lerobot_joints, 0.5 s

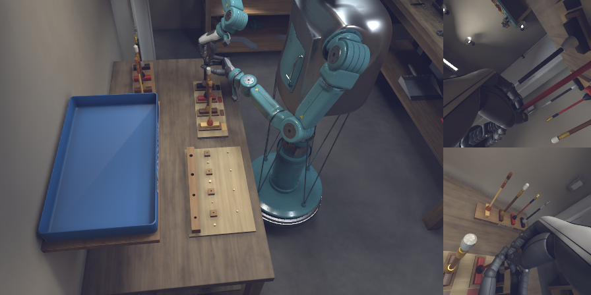R joints 99 27 -107 121 57 -96 126, 432 -119 244, -1 2 -100, 87 -50 -2, 0, tips 15 41 124, 22 48 123, 6 60 124. L joints 20 8 -62 94 -64 -10 -3, 441 -139 203, 96 -26 0, 26 96 -11, 0, tips 11 -29 125, 20 -38 112, 5 -41 112. Torso joints 395. Base. Camera 536 1050 1104, -10 -63 -77, -99 11 4
{"right_j1.pos": 99.3, "right_j2.pos": 27.1, "right_j3.pos": -106.9, "right_j4.pos": 121.2, "right_j5.pos": 56.9, "right_j6.pos": -95.7, "right_j7.pos": 126.3, "right_grip.pos": 0, "right_thumb_x.pos": 14.9, "right_thumb_y.pos": 41.1, "right_thumb_z.pos": 123.9, "right_index_x.pos": 22.4, "right_index_y.pos": 47.5, "right_index_z.pos": 123.4, "right_middle_x.pos": 5.8, "right_middle_y.pos": 59.7, "right_middle_z.pos": 124.4, "left_j1.pos": 20.4, "left_j2.pos": 8.0, "left_j3.pos": -61.8, "left_j4.pos": 94.4, "left_j5.pos": -64.3, "left_j6.pos": -10.1, "left_j7.pos": -3.0, "left_grip.pos": 0, "left_thumb_x.pos": 11.4, "left_thumb_y.pos": -28.8, "left_thumb_z.pos": 124.5, "left_index_x.pos": 19.8, "left_index_y.pos": -38.4, "left_index_z.pos": 111.6, "left_middle_x.pos": 5.3, "left_middle_y.pos": -41.0, "left_middle_z.pos": 111.6, "t1.pos": 394.9, "forward.pos": 0.0, "left.pos": 0.0, "turn_left.pos": 0.0}

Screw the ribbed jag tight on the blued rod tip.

{"right_j1.pos": 103.4, "right_j2.pos": 13.2, "right_j3.pos": -111.4, "right_j4.pos": 101.0, "right_j5.pos": 83.5, "right_j6.pos": -104.5, "right_j7.pos": 160.3, "right_grip.pos": 0, "right_thumb_x.pos": 16.6, "right_thumb_y.pos": 56.0, "right_thumb_z.pos": 118.3, "right_index_x.pos": 22.2, "right_index_y.pos": 47.7, "right_index_z.pos": 123.0, "right_middle_x.pos": 5.8, "right_middle_y.pos": 55.4, "right_middle_z.pos": 122.6, "left_j1.pos": 20.2, "left_j2.pos": 8.4, "left_j3.pos": -62.5, "left_j4.pos": 95.2, "left_j5.pos": -64.4, "left_j6.pos": -11.0, "left_j7.pos": -3.0, "left_grip.pos": 0, "left_thumb_x.pos": 13.3, "left_thumb_y.pos": -45.1, "left_thumb_z.pos": 120.5, "left_index_x.pos": 18.1, "left_index_y.pos": -30.7, "left_index_z.pos": 105.3, "left_middle_x.pos": 7.0, "left_middle_y.pos": -34.2, "left_middle_z.pos": 105.5, "t1.pos": 394.9, "forward.pos": 0.0, "left.pos": 0.2, "turn_left.pos": 0.0}
